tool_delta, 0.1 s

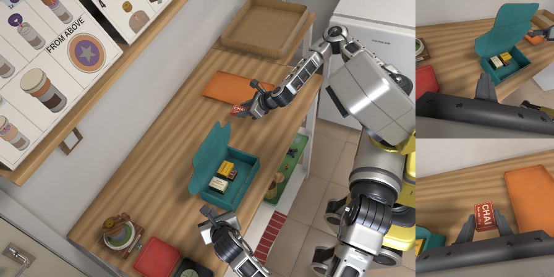R -43 1100 952, -73 61 32, 40 0 92, 41. L -152 1025 482, -28 60 75, 94 0 35, 0. Base. Camera 1203, -13 79 60, 99 16 0

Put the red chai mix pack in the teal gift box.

R484455475495499503495 L492491529494494504501 B500500500
